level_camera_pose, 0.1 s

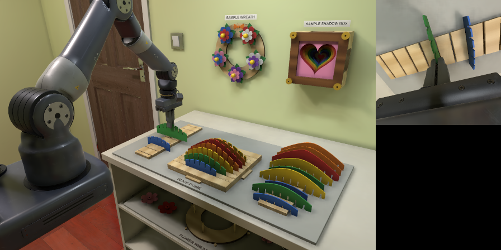R -93 432 1061, 0 100 0, -64 -1 -77, 2. Base. Camera 518, -2 38 92, 100 5 0
R477608515500600500436499423002 B500500500

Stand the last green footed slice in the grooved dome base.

R481599512500600500436499423000
